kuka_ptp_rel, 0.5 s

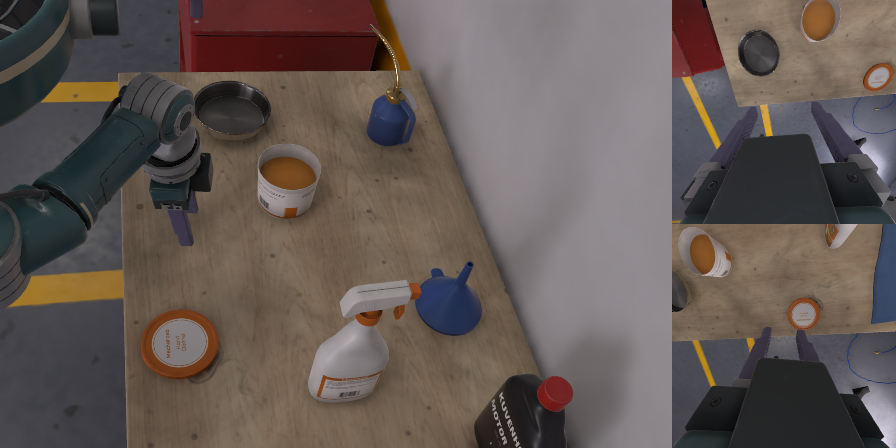R joints 81 60 -81 113 -95 82 -116, 345 -204 267, 13 14 -98, -19 -97 -16, 36. L joints 92 35 -73 86 91 -108 52, 381 165 354, 0 0 -100, 0 -100 0, 80. Torso joints 779. Camera 307 -770 991, 24 59 -77, 97 -20 16

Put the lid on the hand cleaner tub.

R: PTP_REL {A1 -11.93, A2 11.98, A3 -1.93, A4 9.85, A5 -14.40, A6 -22.26, A7 16.29}
R: GRIP(0.3)
L: PTP_REL {A1 -0.03, A2 0.26, A3 0.05, A4 -0.06, A5 -0.06, A6 -0.04, A7 -0.33}
